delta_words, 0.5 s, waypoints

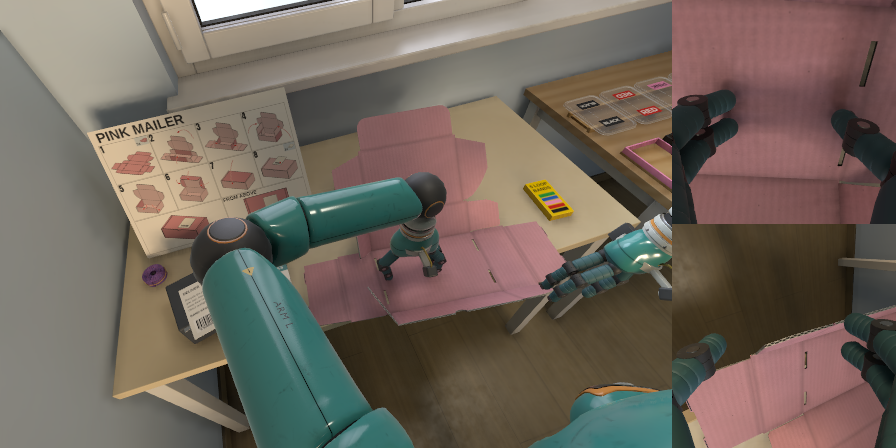R 371 568 275, -45 89 -6, -88 -45 -16, 86, tips 0 -52 146, 12 51 147, -12 51 147. L 105 631 364, 0 100 1, -98 0 -18, 69, tips 0 44 146, 12 -42 147, -12 -42 147. Base. Camera 657, -6 78 62, 100 8 0

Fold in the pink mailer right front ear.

R right 14 down 54 near 22 tipnear 1 tipleft 4 close 1t500500500i500500500m500500499 L down 20 tipaway 0 open 1t500500500i500500500m500500500
